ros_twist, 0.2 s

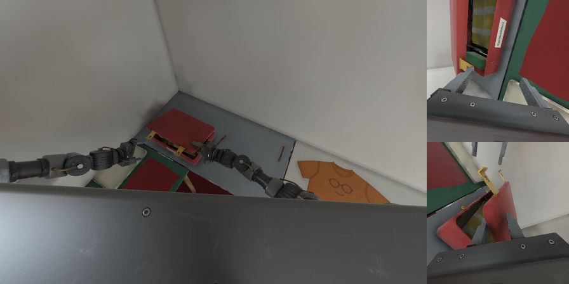R 469 126 159, 41 88 -23, 41 4 91, 36. L 429 413 158, 57 -29 -77, -68 35 -64, 100. Base. Head 3 61. Camera 116 4 862, 48 3 -88, 5 -100 0

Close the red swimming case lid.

right_twist: {linear: {x: 0.002, y: 0.001, z: -0.002}, angular: {x: 0.00, y: -0.02, z: -0.01}}
right_gripper: {position: 0.036}
left_twist: {linear: {x: 0.000, y: 0.000, z: 0.000}, angular: {x: 0.00, y: 0.00, z: 0.00}}
left_gripper: {position: 0.100}
cmd_vel: {linear: {x: 0.000, y: 0.000}, angular: {z: 0.00}}
head: {pan: 0.00, tilt: 0.00}
